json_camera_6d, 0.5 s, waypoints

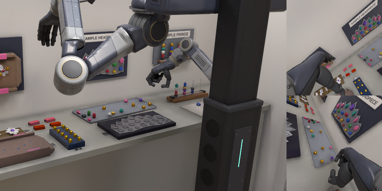R 67 -35 1821, -11 94 31, -98 -15 13, 15, tips 17 26 106, 18 67 107, 6 44 74, -10 40 66, -21 39 59. L -300 -174 1392, -5 95 31, 57 28 -77, 96, tips 15 12 123, 21 -106 124, 4 -106 125, -13 -107 122, -28 -104 102. Base. Camera 1434, 6 -95 -31
{"right": {"position": [0.067, -0.035, 1.821], "rotation": [-0.174, 0.292, -0.940, -0.979, -0.155, 0.133], "gripper": 0.015, "thumb": [0.017, 0.026, 0.106], "index": [0.018, 0.067, 0.107], "middle": [0.006, 0.044, 0.074], "ring": [-0.010, 0.040, 0.066], "little": [-0.021, 0.039, 0.059]}, "left": {"position": [-0.300, -0.174, 1.392], "rotation": [0.823, -0.135, 0.552, 0.566, 0.283, -0.774], "gripper": 0.096, "thumb": [0.015, 0.012, 0.123], "index": [0.021, -0.106, 0.124], "middle": [0.004, -0.106, 0.125], "ring": [-0.013, -0.107, 0.122], "little": [-0.028, -0.104, 0.102]}, "base": [0.000, 0.000, 0.000]}

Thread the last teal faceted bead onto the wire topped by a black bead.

{"right": {"position": [-0.085, 0.037, 1.717], "rotation": [0.095, 0.308, -0.947, -0.989, -0.077, -0.125], "gripper": 0.015, "thumb": [0.017, 0.026, 0.107], "index": [0.018, 0.067, 0.108], "middle": [0.006, 0.044, 0.074], "ring": [-0.010, 0.040, 0.066], "little": [-0.022, 0.039, 0.059]}, "left": {"position": [-0.300, -0.174, 1.392], "rotation": [0.823, -0.134, 0.552, 0.566, 0.284, -0.774], "gripper": 0.096, "thumb": [0.015, 0.012, 0.123], "index": [0.021, -0.106, 0.124], "middle": [0.004, -0.106, 0.125], "ring": [-0.013, -0.107, 0.122], "little": [-0.028, -0.104, 0.102]}, "base": [0.000, 0.000, 0.000]}
